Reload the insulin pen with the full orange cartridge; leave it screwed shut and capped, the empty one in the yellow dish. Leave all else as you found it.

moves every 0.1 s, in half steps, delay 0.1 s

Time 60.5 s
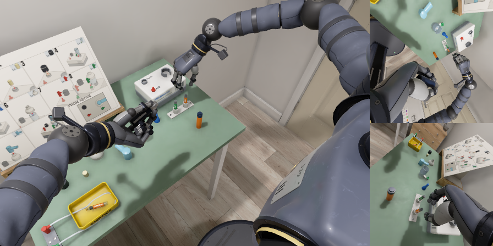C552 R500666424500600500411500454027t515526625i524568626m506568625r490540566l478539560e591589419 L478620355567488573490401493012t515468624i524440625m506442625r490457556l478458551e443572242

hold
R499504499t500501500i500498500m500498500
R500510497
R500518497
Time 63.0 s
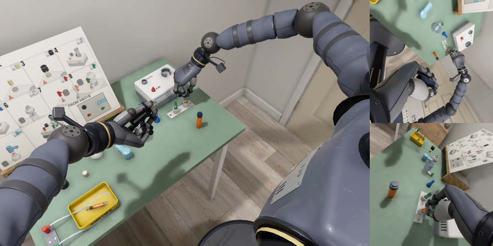C552 R500678422500600500411500454003t514536625i524551626m506557625r490540565l479539560e589596418 L477620354567488573490401493012t515467624i524440625m506442625r490457556l478458551e443572242

Rt502510497i500500499r500500497l501500497
Rt501507497m500497498r500500497l500500497
R501498499t501506498i499499499r500500497
R501492499i499497498m499496498r500500497l500500498
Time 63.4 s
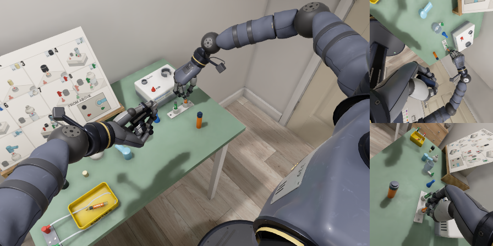C552 R500678422500600500411500454003t515538624i524553626m507557625r490540561l479540556e589596418 L477620354567488573490401493012t515467624i524440625m506442625r490457556l478458551e443572242

R500482500r500500497l500501498
R500464500 Lt501486496i498509497
R500448500r500501498l500501498
R500438497t500506498m500495498l500501498
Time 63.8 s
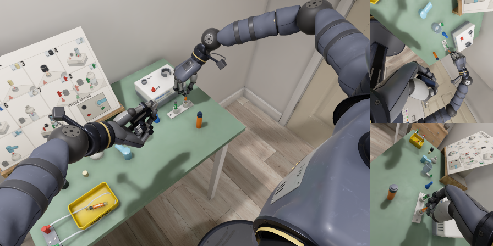C552 R500671422499600500411500454002t515538624i524553625m506557625r490540559l478541553e590592419 L477620354567488573490401493012t515468624i523440625m506442625r490457556l478458551e443572242

R500434492494500503500t500507498
R502434479482500513500r500501499l500501499
R506438465471502524500
R509442454463502531500r499501499l500500499
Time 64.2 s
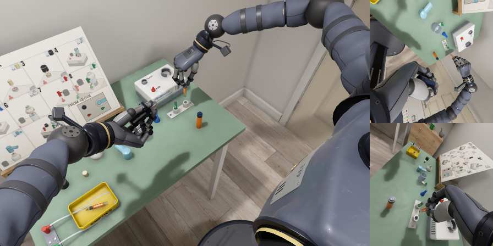C552 R500657417490599489411486456002t515538624i524553625m506557625r490542557l478542552e598590419 L477621354567488573490401493012t515468624i523440625m506442625r490457556l478458551e443572242

R508442449459502532500t500508497i499497499m500495498r499501499
R507442448457502533500
R505442446456504535500r500501499
R507444445456504535500
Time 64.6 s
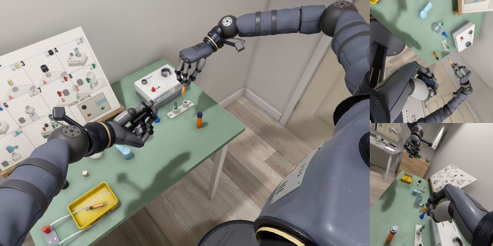C552 R500644405467586461418453467002t515538624i524553625m506557625r490542556l478542551e609597418 L477620354567488573490401493012t515468624i523440625m506442625r490457556l478458551e443572242

R507444445456502535500
R507444445456502535500
R505446444455502533500
R503448443455502533500
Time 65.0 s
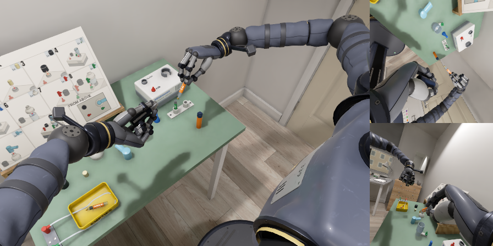C552 R501630393447558438433427488002t515538624i524553625m506557625r490543556l478542551e617606415 L478620354567488573490401493012t515468624i523440625m506442625r490457556l478458551e443572242

R501448442456500535500
R491454440456500535500
R482464441457500531500e477564483
R473480449468502524500e468558486
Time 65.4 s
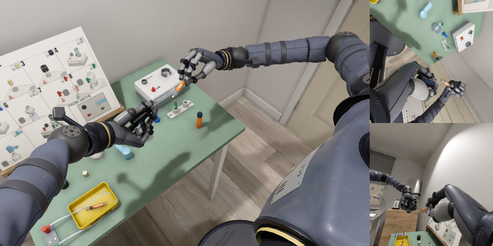C552 R499619380437523425453413514002t515538624i524553625m506557625r490543556l478542551e616618412 L478620354567488573490401493012t515468624i523440625m506442625r490457556l478458551e443572242

R471492459481502515500
R481500476490500507500
hold
hold
